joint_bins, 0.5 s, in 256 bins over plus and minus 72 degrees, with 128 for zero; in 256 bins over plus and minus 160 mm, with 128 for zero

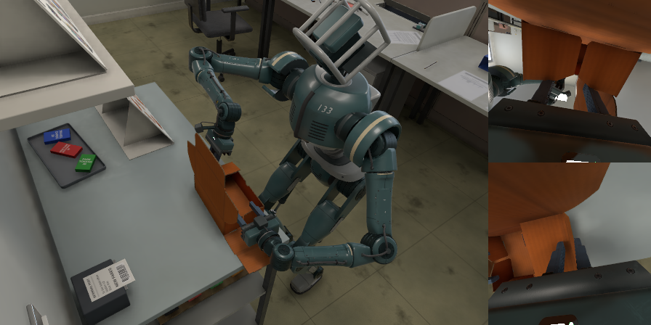R joints 95 43 -97 126 71 -81 91, 417 -126 99, 35 3 -94, -9 -99 -6, 19. L joints 24 40 -33 95 130 -66 97, 423 88 77, -6 -100 -7, 100 -6 0, 54. Torso joints 324. Base. Camera 877 647 983, -44 -57 -70, -82 56 7

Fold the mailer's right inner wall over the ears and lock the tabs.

128 126 127 130 124 126 131 46 128 128 128 128 128 128 128 126 128 128 128 128
